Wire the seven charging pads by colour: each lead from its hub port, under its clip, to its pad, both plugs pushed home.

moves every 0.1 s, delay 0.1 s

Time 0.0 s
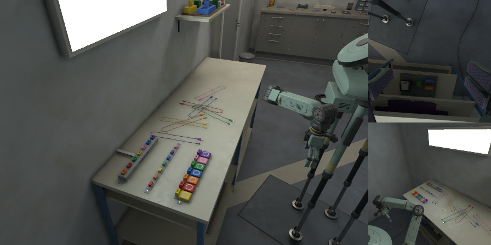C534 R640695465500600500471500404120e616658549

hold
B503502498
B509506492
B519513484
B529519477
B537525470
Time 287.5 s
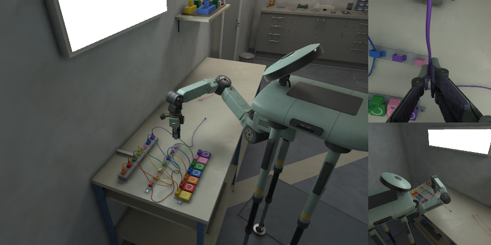C534 R484715530500600501522499598002e552664590

R482506475499514501500e475506485
R481511489500509501500e477519492
R482516502500503500500e485520498
R488519505e493515501
R494519502500501501500
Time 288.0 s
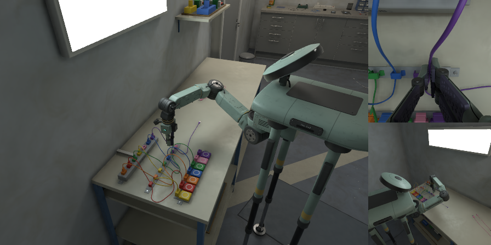C534 R475720523501600500538499592002e541668584

R496515496500505501500
R495509491500510500500
R494504487500514500500
R494500486500515500500
R495496489500512500500
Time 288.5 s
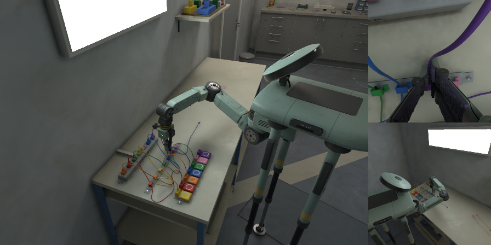C534 R472726519500600501552499585002e537670582

R497494493500508500500
R498492495500506500500
R498492496500505500516
R498495498
hold
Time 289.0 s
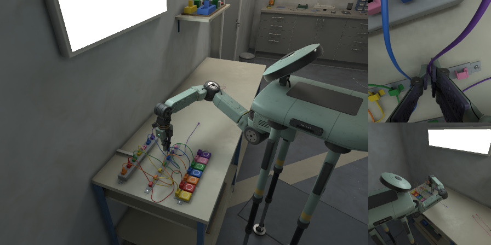C534 R470722516500600501564499577007e535667578

hold
hold
hold
R500499500500499500503
R501496501500496500500
R501491502500492500512
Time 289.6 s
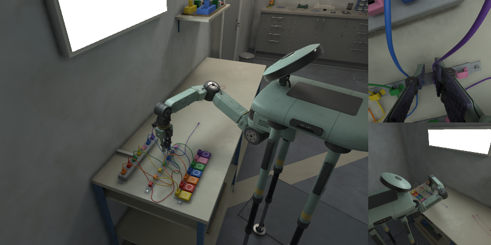C534 R470722516500600501563499578019e535667578

R501483503500488500500
R502476504500487500514
R502474504500487500500
R502478504500489500500
R501487502500493500500
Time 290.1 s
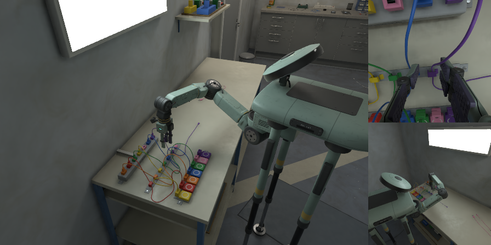C534 R471713518500600501546499589039e536664578

hold
hold
hold
hold
R501490502500494500500
R503480505500488500500
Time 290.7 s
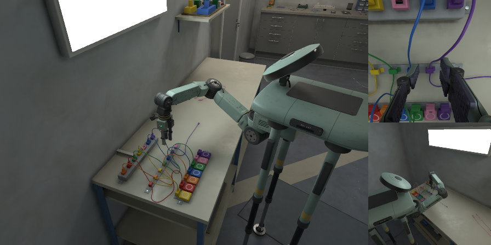C534 R471709518500600501541499591039e537663578

R512479517500481500500
R522486529500475500500
R528494539500473500500
R530499541500474499500e531517530
R530501542500475499500e537510527
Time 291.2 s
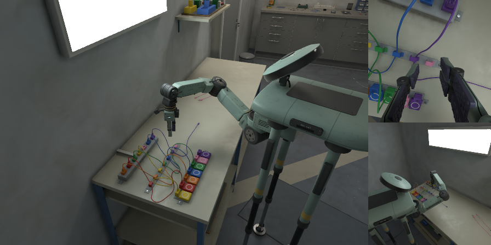C534 R479701529499600500505500600039e546664586

R529502542500476499500e542503524
R530502541500476499500e545498520
R531503542500475499500e547500518
R530504542500475500500e548500515
R529507540500475500500e545504512
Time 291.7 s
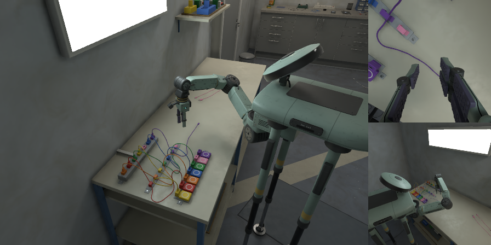C534 R496702552500600500460500591039e569666599

R529511540501475499500e545503509
R529514540501475499500e543506507
R527518537500475499500e542506505
R524522533500476500500e538508503
R519525527500478500500e529516504
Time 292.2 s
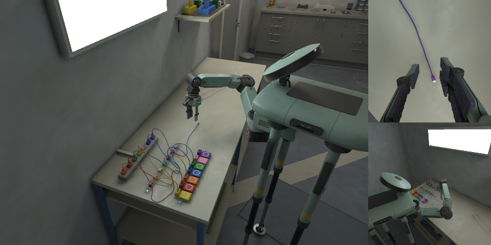C534 R511709573500600500423500564039e593669604

R515527520501480500500e522513502
R510525515501484500500e517503499
R507519510500489500500e512501499
R504510505500494500500e505503500
R501504502
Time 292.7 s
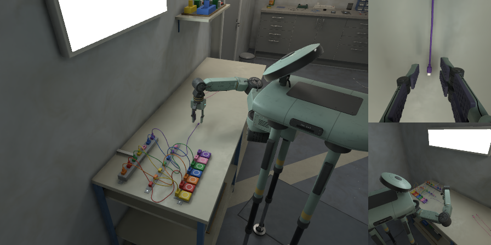C534 R518722584499600500407500536039e606674605

hold
hold
R500506501500504499482
R499512502500507499500
R499514502500506500500
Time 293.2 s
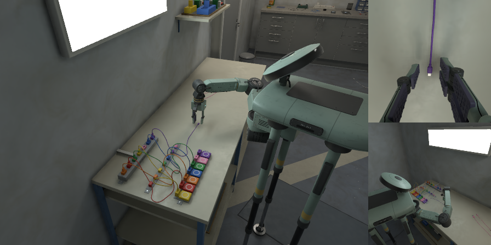C534 R519724584500600500407500537035e606675605

R500512501
R500507500
hold
hold
R500500500500500500489
hold
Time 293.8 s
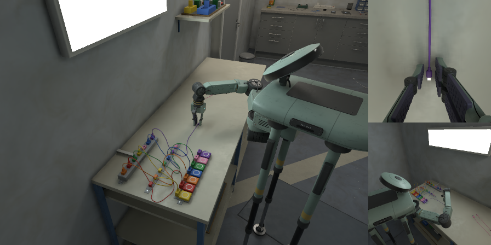C534 R518728585500600500409500541021e606677605

hold
hold
hold
hold
R500500500500500500504
hold
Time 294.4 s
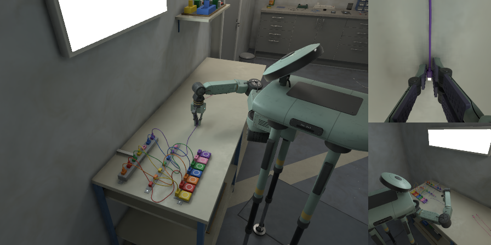C534 R518728585500600500409500541011e606677605

R500500500500500500497
R500500500500500500495
hold
hold
R500500500500500500497
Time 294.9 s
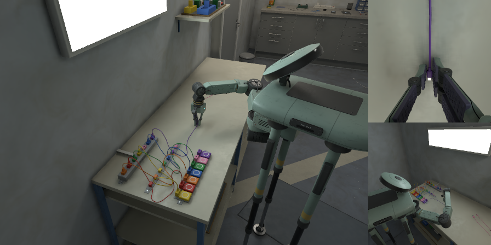C534 R518728585500600500409500541011e606677605

hold
hold
hold
hold
R500500500500500500504
hold
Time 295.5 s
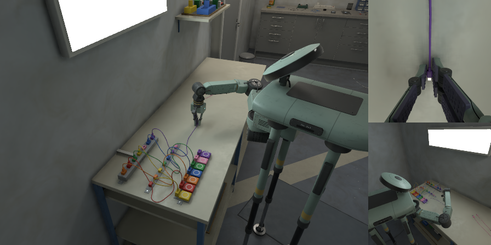C534 R518728585500600500409500541010e606677605

hold
hold
R500500500500500500495
hold
hold
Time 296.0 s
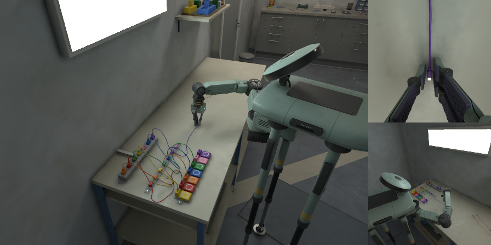C534 R518728585500600500409500541011e606677605

hold
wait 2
R500490500
R500478499
R500471495
R499468490499501501500
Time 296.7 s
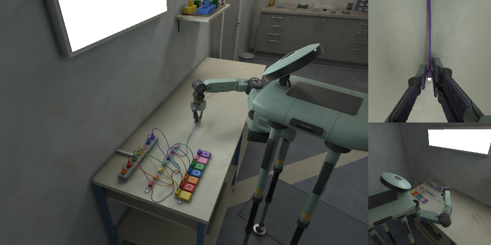C534 R518722584500600500409500541011e606675605

R498465480498502502500
R498462470498502503500
R497461462498502504500
R496462457497502505500
R494464454496502504500
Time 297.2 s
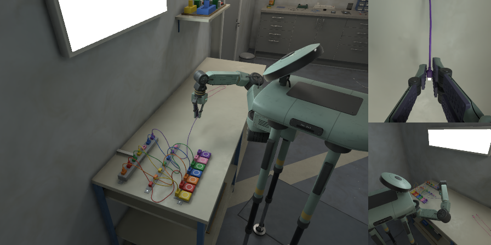C534 R517702570494600497410496544011e603665602

R492467452496503504500
R490471449496503503500e473487495
R488476448495502503500e466492496
R485480446494502502500e457498497
R483484446495503501500e453498494
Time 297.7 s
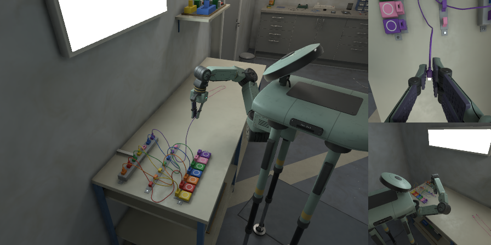C534 R512687543487599491413493548011e592656598

R481488445495503501500e447502491
R481492445495503501500e445504488
R481495445494505500500e447502483
R481499447494509498500e448502479
R486508462497518495500e458507483
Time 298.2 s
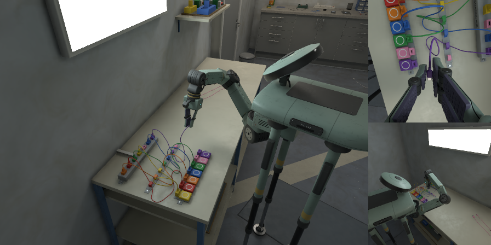C534 R502682513486598483417498555011e564656592

R492518480499525493500e474507489
R499524498501528492500e494503498
R503526510502529492500e499508504
R506525516503529493500e504507507
R506527519504528494500
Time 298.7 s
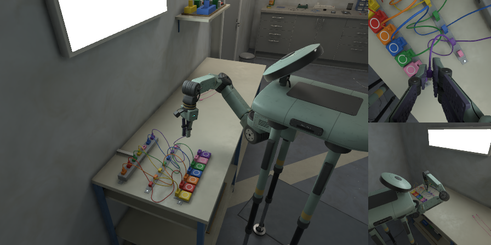C534 R501692508493599489452506587011e552658587

R507527519505528495500e515495506
R508528518505529497500e508506507
R509528514505527501500e508508508
R509529511504526504500e508509508
R510528507503525507500e508511509
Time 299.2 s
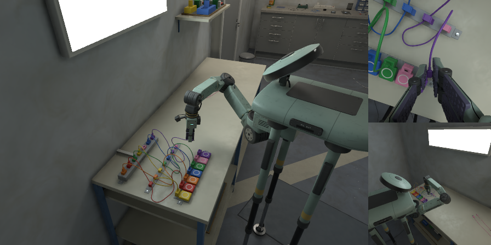C534 R505708517494600500502500600011e557660591

R510529504503523510500e510506508
R509526502502520510500e511500505
R507519501501515509500e506504504
R504510500500508505500e501506503
R501504500
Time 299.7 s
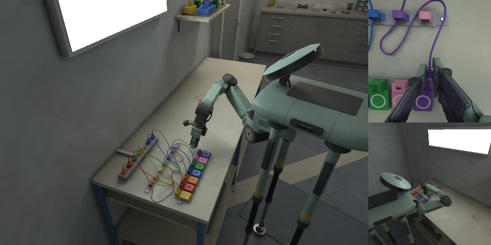C534 R509720519480598508537500593011e562663595

hold
R500500500500500500500
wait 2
R502505499
R505509497501500501500
R506508497
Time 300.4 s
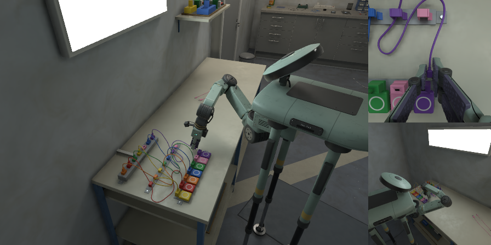C534 R510722519479597508538500593011e562664595

R506502497500500500500
R504497498499500499500
R503494499499500498500
R503493499498500496500
R503492498498500494500
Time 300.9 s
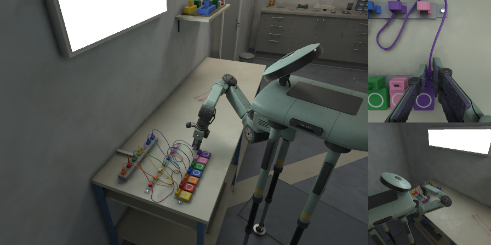C534 R512722518480598508538500592011e562664595

R503494498497500493500
R504496498497500493500
R504499499497500494500
R504502498498500494500
R504502499498500494500
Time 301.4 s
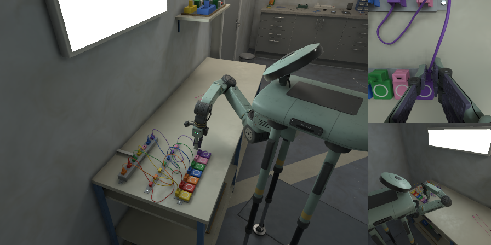C534 R514720517491600503538500592011e561665595

R503501499498500495500
R502501499498500496500
R503501499499500496500
hold
hold
